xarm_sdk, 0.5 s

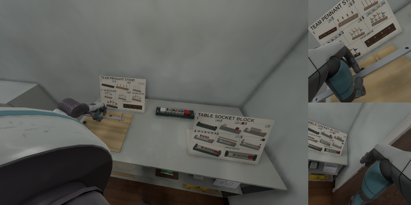R 151 -498 589, 0 0 -100, 100 0 0, 119, tips 21 -14 152, 30 130 154, 6 130 154. L 298 619 130, 1 1 -100, -90 -44 -1, 4, tips 24 -40 133, 27 -72 135, 9 -56 78. Base. Head 34 44. Camera 124 47 731, 59 40 -70, 56 -83 0
right.set_servo_cartesian([151.2, -497.7, 588.6, -179.9, 0.1, 90.0])
right.set_gripper_position(850)
right.move_thumb(21.3, -13.7, 151.9)
right.move_index(29.9, 129.7, 153.6)
right.move_middle(5.8, 130.3, 154.5)
left.set_servo_cartesian([298.3, 618.7, 129.6, -179.2, 0.1, -63.8])
left.set_gripper_position(28)
left.move_thumb(23.8, -39.7, 133.4)
left.move_index(26.8, -72.5, 135.3)
left.move_middle(8.5, -55.6, 78.3)
base.move(0.0, 0.0, 0.0)
head.move(34.3, 44.2)

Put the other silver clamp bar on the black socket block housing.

right.set_servo_cartesian([150.8, -498.5, 588.3, -179.9, 0.1, 90.0])
right.move_thumb(21.2, -13.5, 151.9)
right.move_index(30.0, 129.5, 153.6)
right.move_middle(5.7, 130.2, 154.5)
left.set_servo_cartesian([436.8, 604.0, 174.3, -178.9, 0.2, -63.9])
left.set_gripper_position(0)
left.move_thumb(26.0, -54.2, 126.4)
left.move_index(29.9, -58.7, 127.6)
left.move_middle(8.5, -55.6, 78.2)
base.move(0.0, -0.1, 0.0)
